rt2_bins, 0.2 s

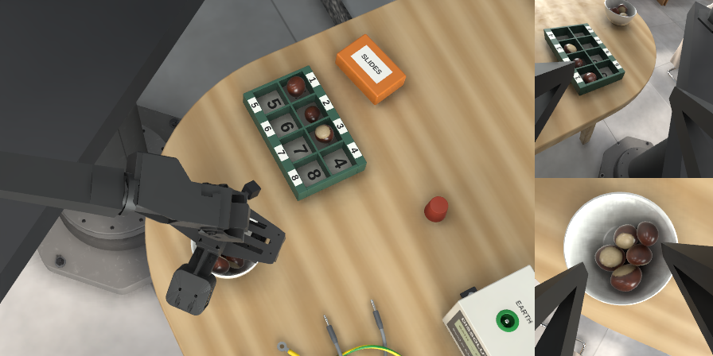R 430 -219 92, -2 21 -98, 100 9 0, 52. L 321 194 206, 18 -89 -41, -97 -22 5, 66. Camera 625 -545 1199, -16 35 -92, 88 47 3

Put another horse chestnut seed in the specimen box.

0 126 117 125 120 126 126 55 128 128 128 128 128 128 0
